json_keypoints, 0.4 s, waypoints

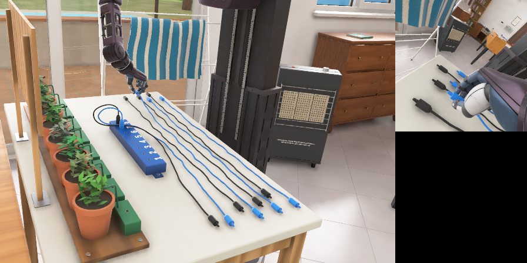R 156 -327 50, -8 -12 -99, -97 25 5, 9, tips 13 29 103, 20 50 105, 5 50 104, -9 35 47, -18 35 43. Base. Camera 1025 857 536, -66 -63 -40, -72 69 9
{"arm": {"points": [166.2, -313.2, 169.2, 169.9, -330.9, 49.7, 142.2, -323.7, 51.2], "thumb": [13.2, 29.0, 103.1], "index": [19.7, 50.1, 104.6], "middle": [4.9, 50.5, 104.0], "ring": [-8.6, 34.6, 47.3], "little": [-18.2, 35.0, 43.1]}, "base": [0.0, 0.0, 0.000]}

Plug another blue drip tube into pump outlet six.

{"arm": {"points": [167.3, -310.7, 185.8, 166.5, -327.2, 66.5, 147.1, -322.1, 67.6], "thumb": [14.9, 51.0, 93.1], "index": [17.5, 40.1, 100.3], "middle": [4.8, 40.6, 98.9], "ring": [-8.6, 35.6, 47.3], "little": [-17.8, 34.8, 43.2]}, "base": [0.1, -0.2, 0.000]}
